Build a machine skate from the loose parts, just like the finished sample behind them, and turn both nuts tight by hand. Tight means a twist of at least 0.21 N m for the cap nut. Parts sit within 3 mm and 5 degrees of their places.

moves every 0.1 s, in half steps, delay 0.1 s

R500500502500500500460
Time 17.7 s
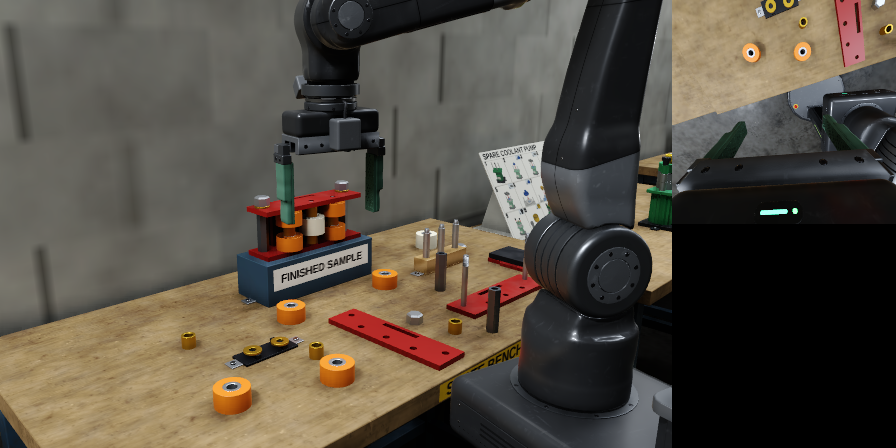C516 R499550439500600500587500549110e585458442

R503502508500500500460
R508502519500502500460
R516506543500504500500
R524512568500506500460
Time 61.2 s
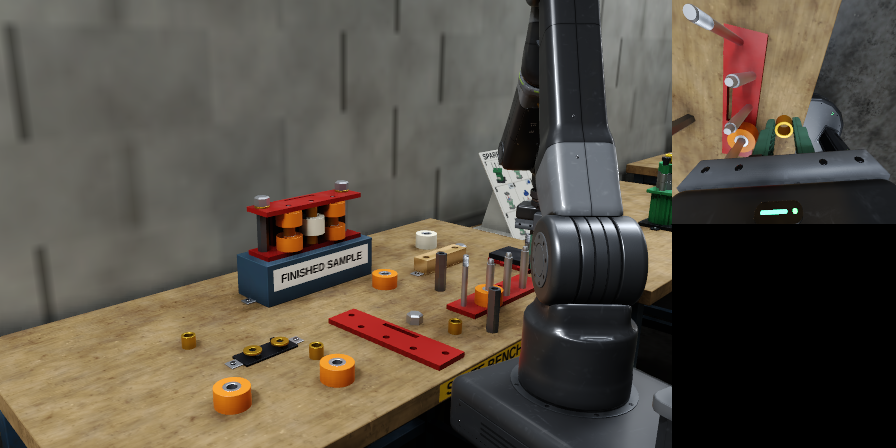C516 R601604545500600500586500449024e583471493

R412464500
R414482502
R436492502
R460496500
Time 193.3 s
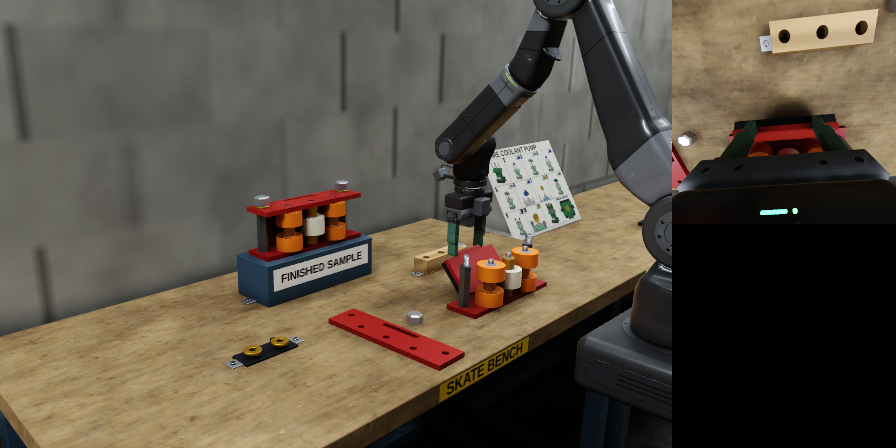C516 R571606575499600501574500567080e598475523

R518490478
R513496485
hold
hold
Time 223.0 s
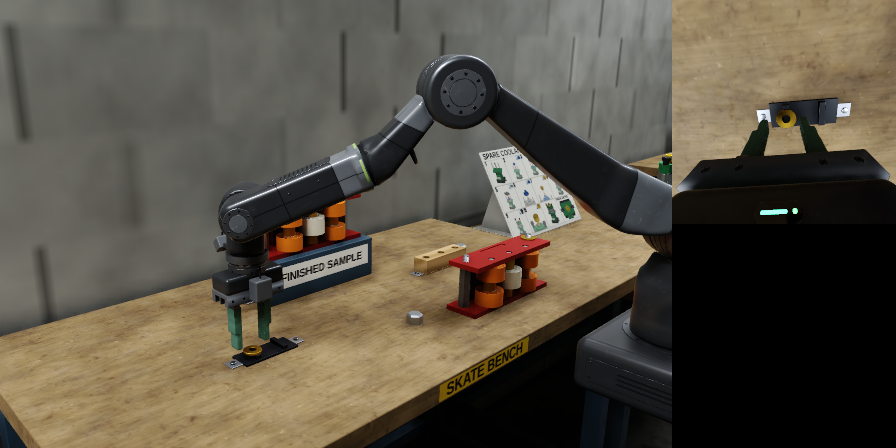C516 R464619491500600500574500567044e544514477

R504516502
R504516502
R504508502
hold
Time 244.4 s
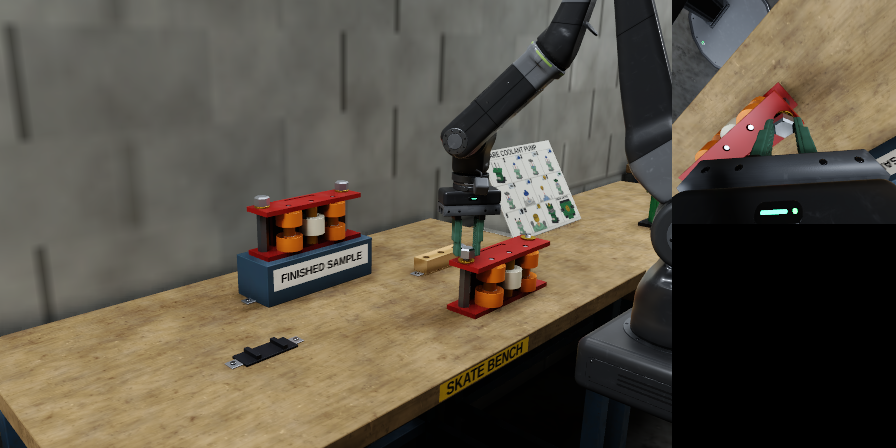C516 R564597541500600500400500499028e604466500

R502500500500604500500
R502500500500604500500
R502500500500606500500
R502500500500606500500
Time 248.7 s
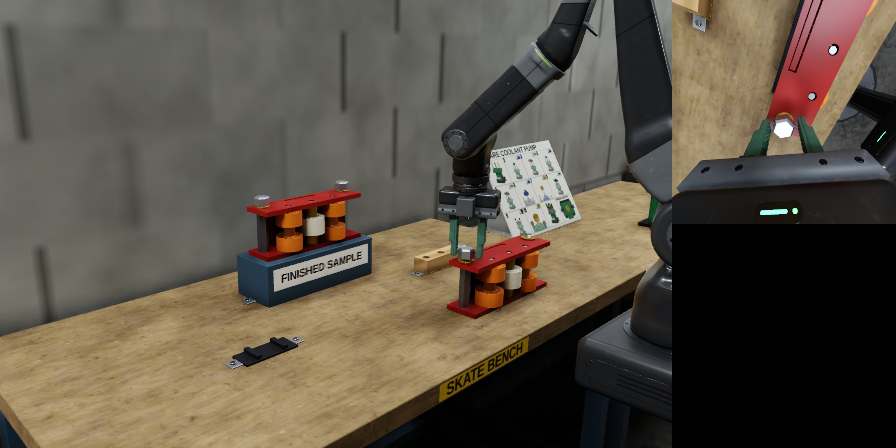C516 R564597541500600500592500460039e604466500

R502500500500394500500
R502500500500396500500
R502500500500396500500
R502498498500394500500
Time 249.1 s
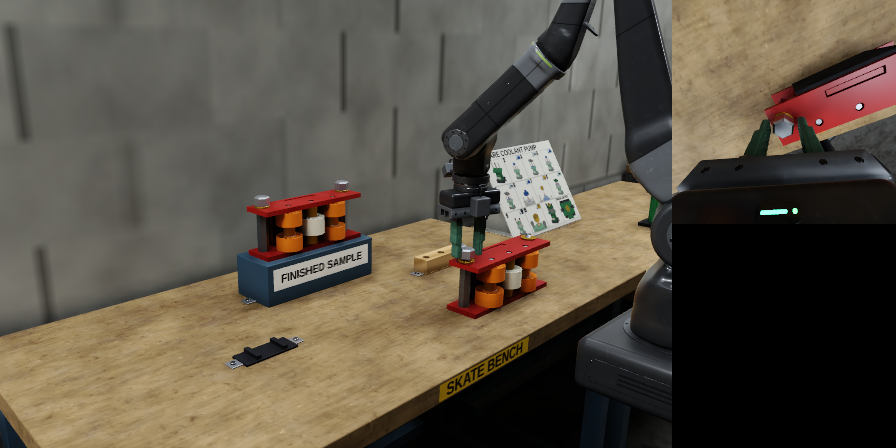C516 R564597542500600500588500548039e604466500

R500498498500394500500
R500498500500396500500
R502500500500396500500
R502500500500394500500
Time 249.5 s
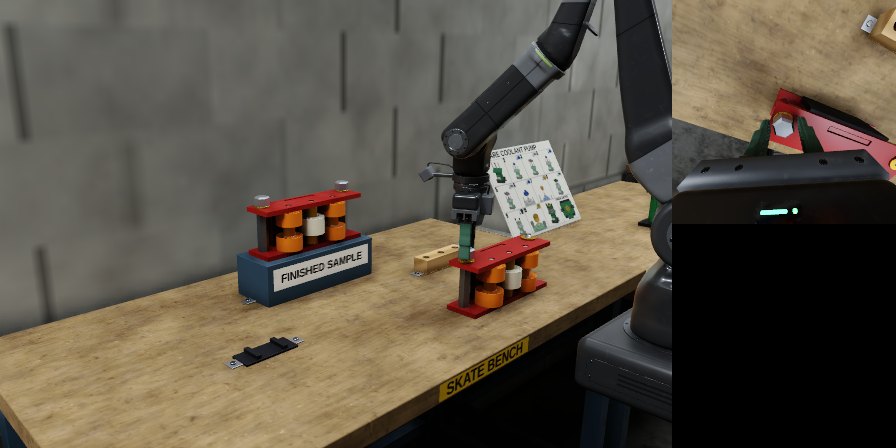C516 R564597541500600500526500596039e604466500

R502500500500394500500
R502498500500396500500
R502498498502396500500
R502500498502394500500
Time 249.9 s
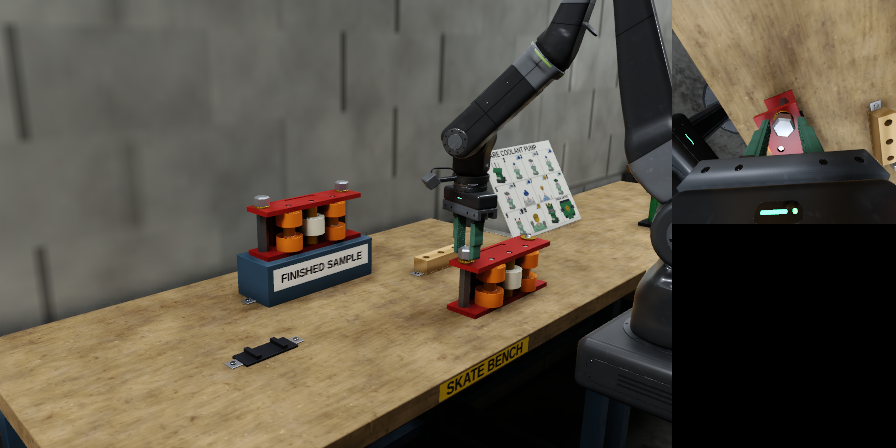C516 R564597542500600499457501590039e604466500

R502500500500394500500
R500500500500396500500
R502498500500396500500
R502498500500396500500
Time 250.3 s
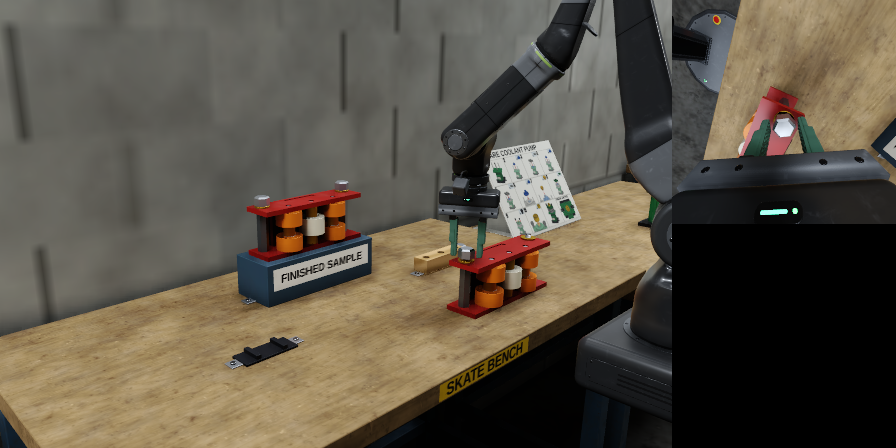C516 R564597541500600500402500522039e604466500

R502498500500420500500
R502500498500462500500
R502500498500490500500
hold
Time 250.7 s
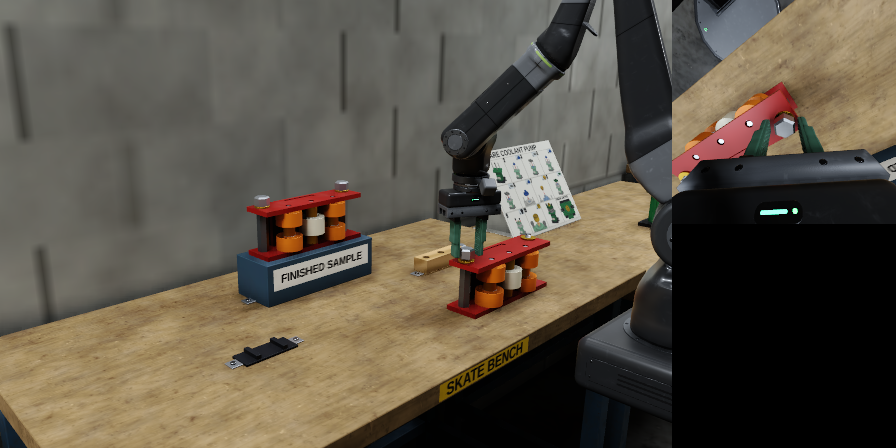C516 R564597541500600500403500475039e604466500

R500498500500500500461
hold
R502500500
hold
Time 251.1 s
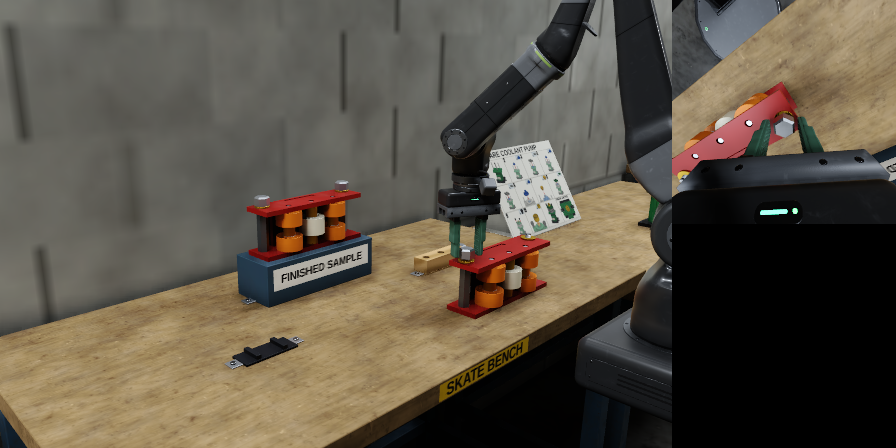C516 R564597541501600500403500475039e604466500

hold
hold
R502498500500524500500
R502498500500568500500
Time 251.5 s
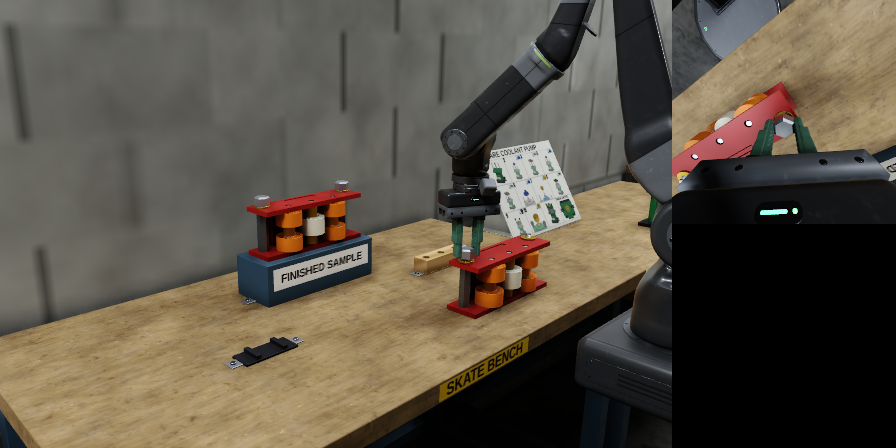C516 R564597541500600500403500477028e603466500

R502498500500596500500
R502498500500604500500
R502498500500604500500
R502498500500604500500
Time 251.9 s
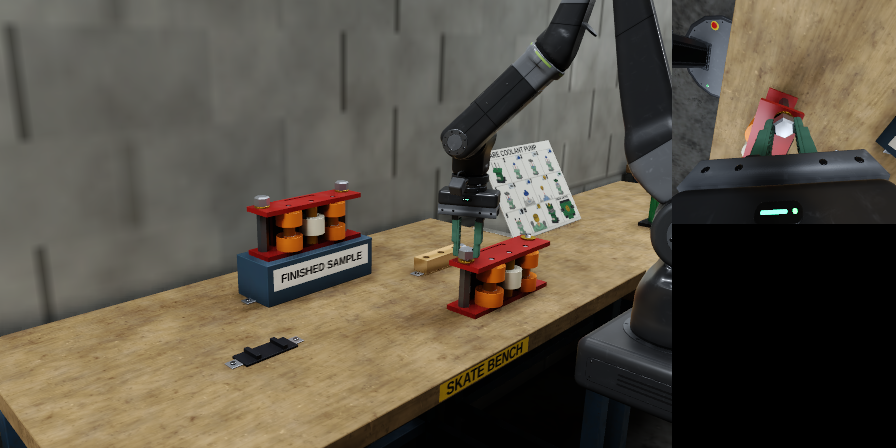C516 R564597541500600500412500547028e603466500

R502498500500606500500
R502498500500606500500
R502498500500604500500
R502498500500604500500
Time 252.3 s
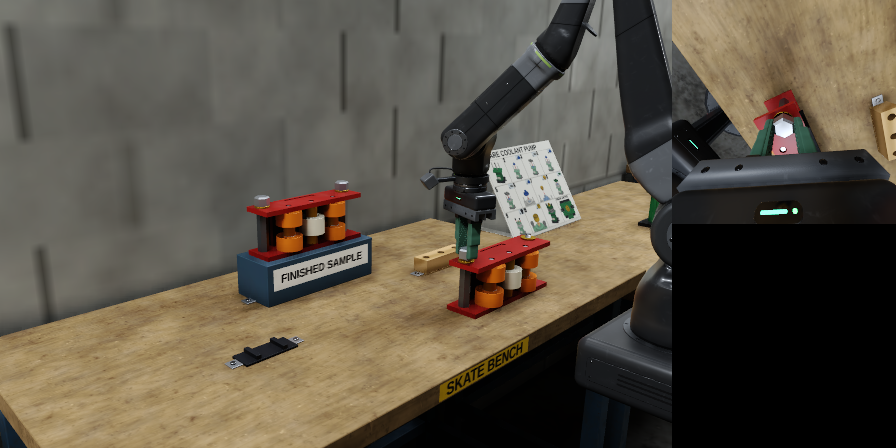C516 R564598541500600500472500596028e603466500

R502498500500606500500
R502498500500606500500
R502498500500604500500
R502498500500604500500
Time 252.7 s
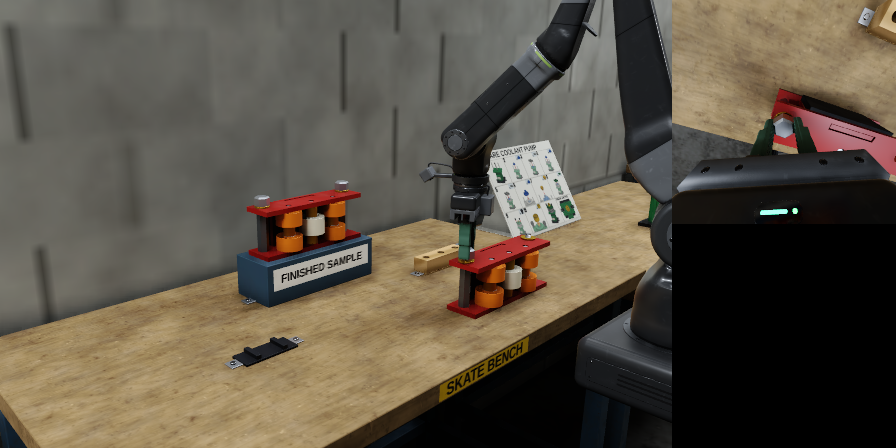C516 R564598541500600500550500586028e603466500

R502498500500606500500
R502498500500606500500
R502498500500604500500
R502498500500604500500
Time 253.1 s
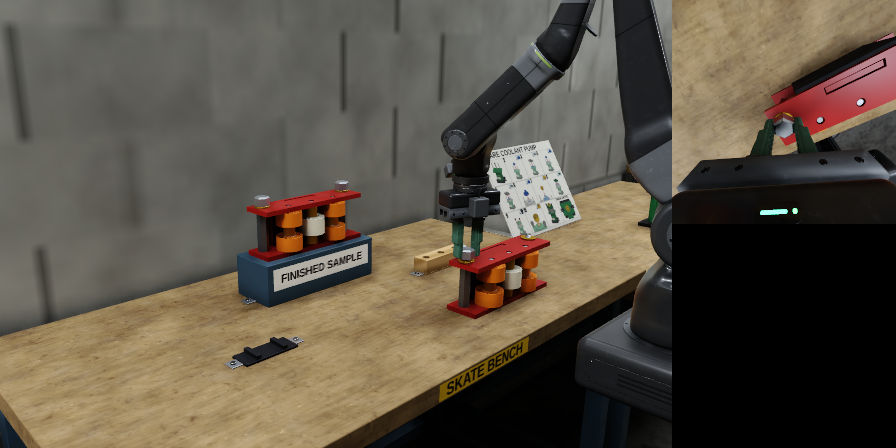C516 R564598541500600500597500524028e603466500

R502498500500606500500
R502498500500606500500
R502498500500604500500
R502498500500604500500
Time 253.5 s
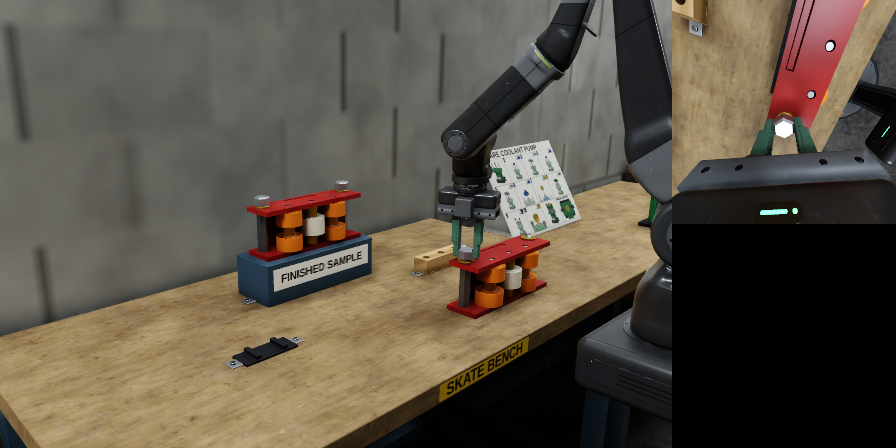C516 R564598541500600500585500447028e603466500

R502498500500606500500
R502498500500606500500
R502498500500604500500
R502498500500604500500
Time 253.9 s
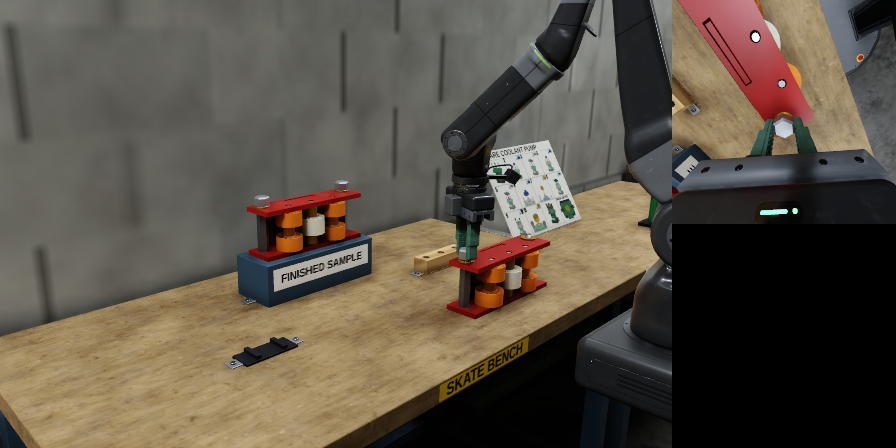C516 R564598541500600500520500402028e603466500

R502498500500582500500
R502498500500540500500
hold
hold
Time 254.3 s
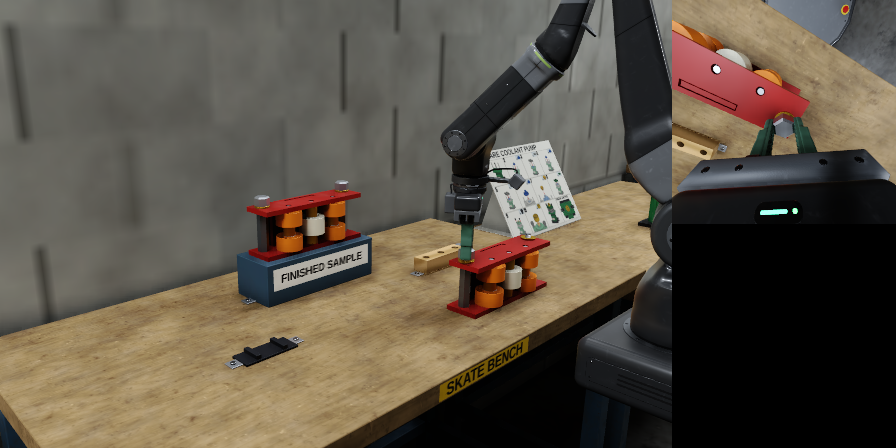C516 R564598541500600500473500404028e603466500

R502498500500498500511
hold
hold
hold
hold
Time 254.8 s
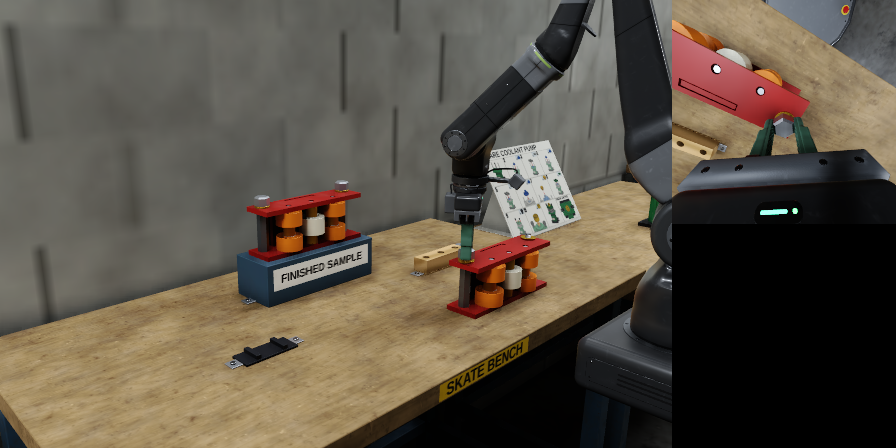C516 R564598541500600500474500404038e603466500

hold
R502500500500494500500
R502500500500456500500
R502500498500416500500
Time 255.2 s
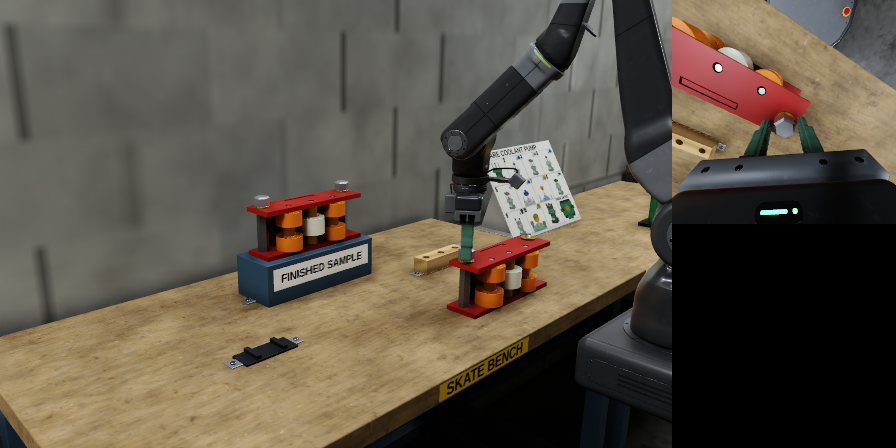C516 R564598542500600500480500402039e603466500

R502498498500398500500
R502498500500396500500
R502498500500396500500
R502500500500394500500
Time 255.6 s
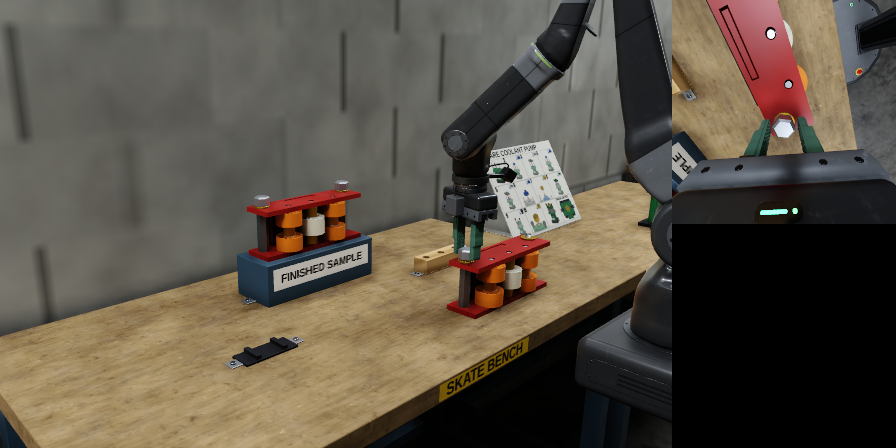C516 R564598541500600500554500416039e603466500

R502500500500394500500
R502500500500396500500
R500498500500396500500
R500498500500394500500
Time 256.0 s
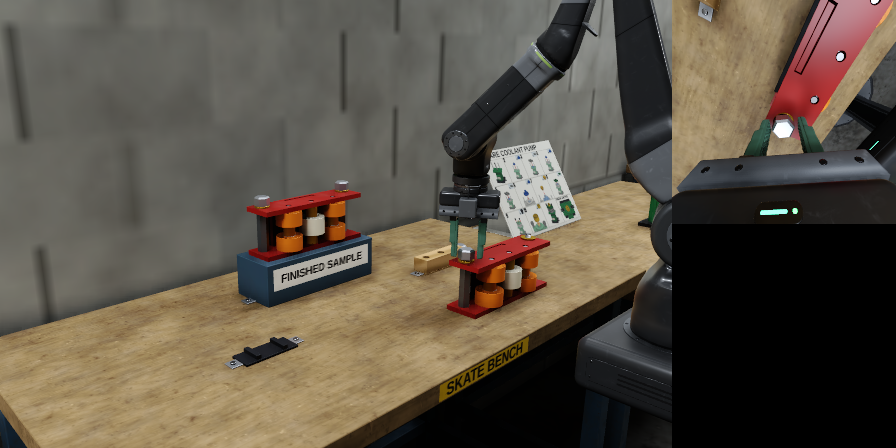C516 R564598541500600500598500480039e603466500

R502498498500394500500
R502500498500396500500
R502500500500396500500
R500500500500394500500
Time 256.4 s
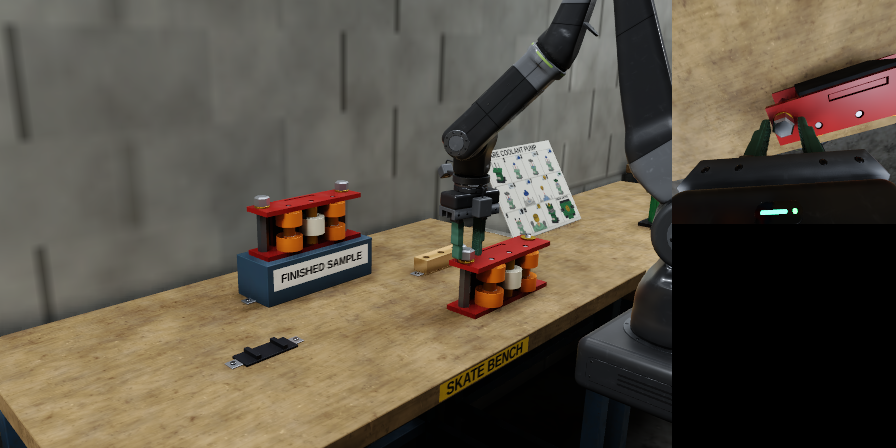C516 R564598541500600500582500557039e604466500

R500498500500394500500
R502498500500396500500
R502498500500396500500
R502500498500394500500
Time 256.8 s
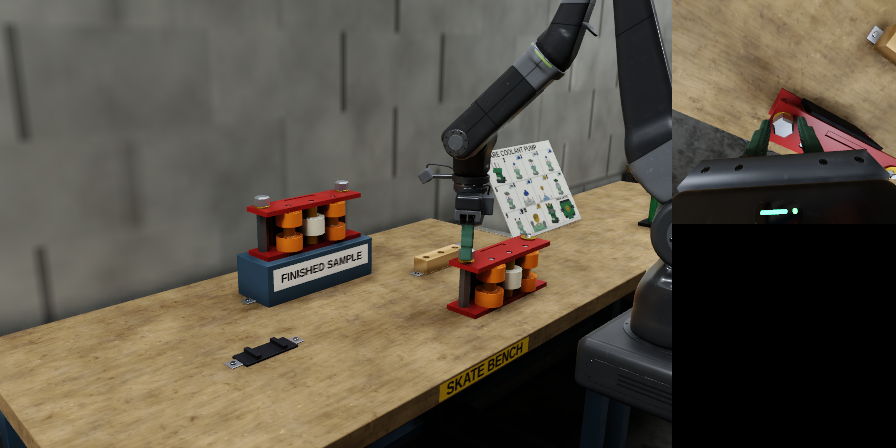C516 R564598541500600500516500599039e604466500

R502500498500394500500
R502500500502396500500
R502498500502396500500
R502498500500394500500
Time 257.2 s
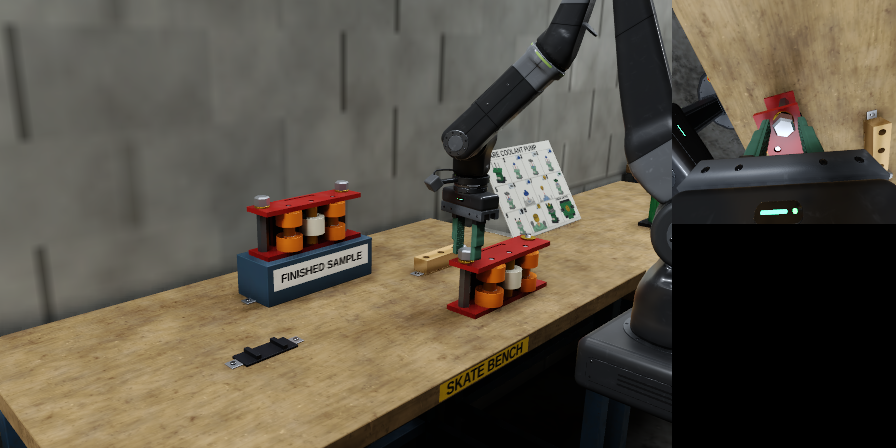C516 R564598541500600500448500585039e603466500

R500498500500394500500
R502500500500396500500
R502500498500396500500
R502500500500402500500
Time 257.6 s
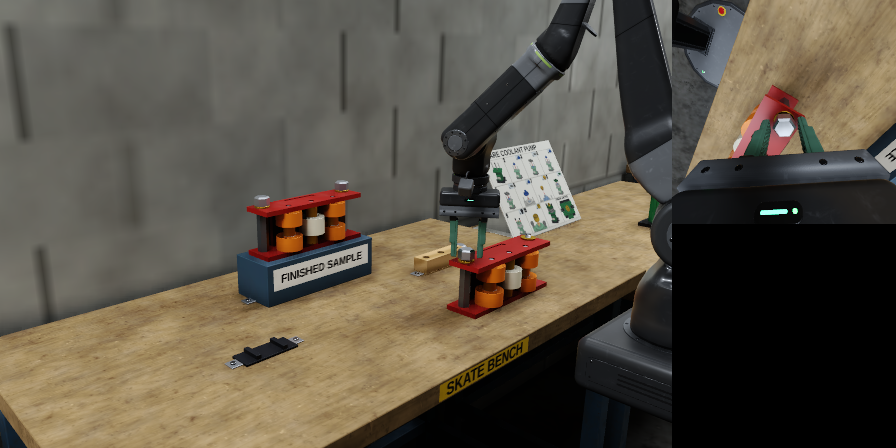C516 R564598541500600500402500521039e603466500

R502498500500440500500
R502498500500480500500
hold
R500500498500500500461
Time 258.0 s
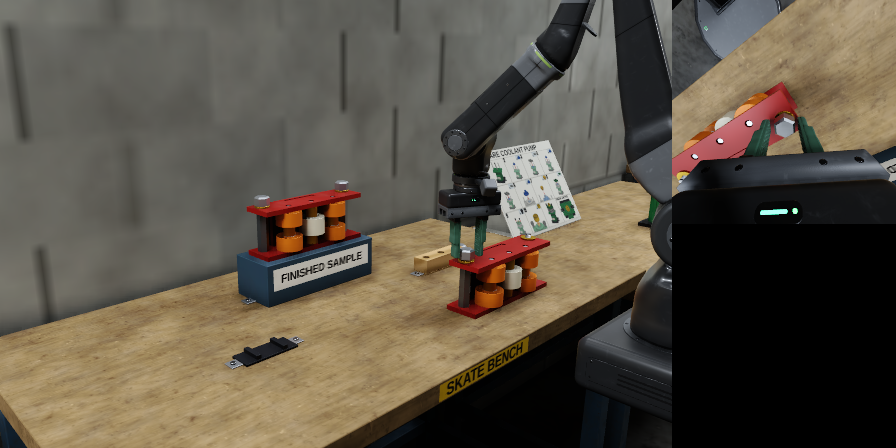C516 R564598541500600500403500475039e603466500

hold
hold
R502498500
hold
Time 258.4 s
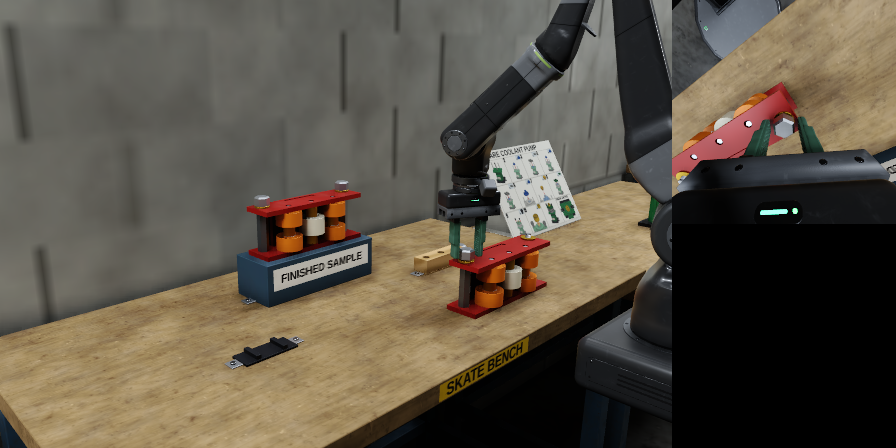C516 R564598541500600500403500475036e603466500

hold
R502498500500508502500
R502498500500544500500
R502500500500584500500
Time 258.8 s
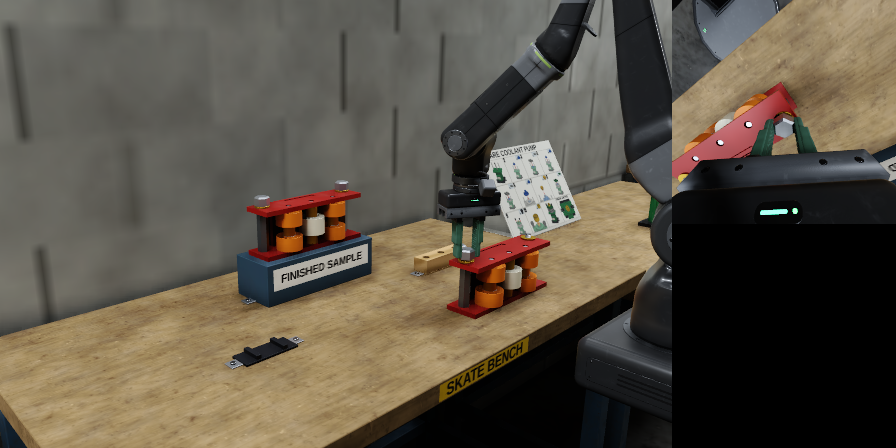C516 R564598541500600500402500481028e603466500

R502500500500602500500
R502500500500606500500
R502500500500606500500
R504500500500604500500
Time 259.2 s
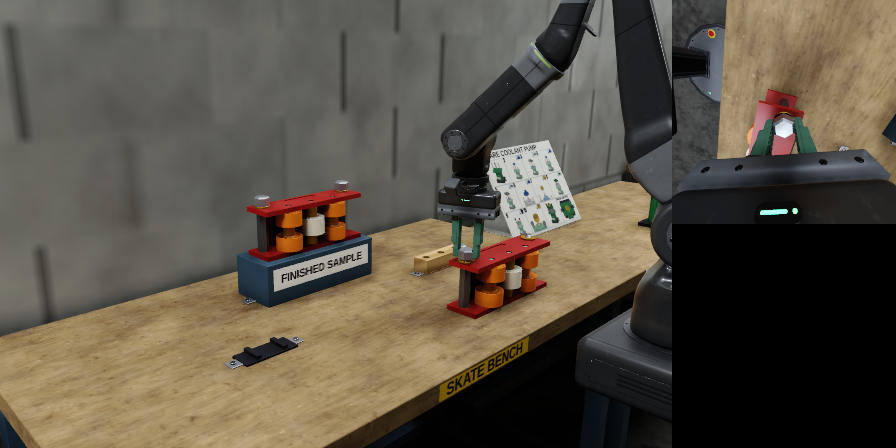C516 R564598541500600500417500555028e603466500

R504500500500604500500
R504500500500606500500
R504500500500606500500
R504500500500604500500
